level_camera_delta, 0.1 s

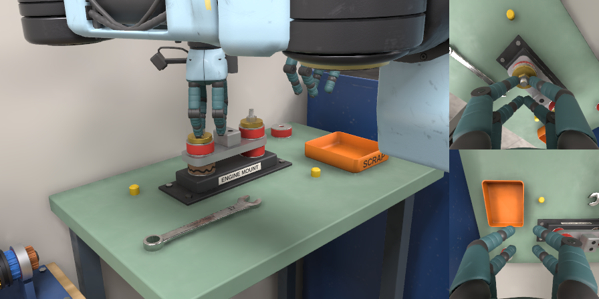R 160 197 859, 0 100 0, -77 0 -64, 27, tips 19 -21 131, 19 21 131, -19 21 131, -19 -21 131. L -33 234 749, 0 100 0, 9 0 100, 13, tips 18 14 131, 19 -15 131, -19 -7 130, -19 6 130. Base. Camera 346, -1 35 94, 100 4 0

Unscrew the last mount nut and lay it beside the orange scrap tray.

R500500500500500500501t500500500i500501500m500500500r500500500 L498500511500430500487t500494498i500507497m500506497r500493497 B500500500
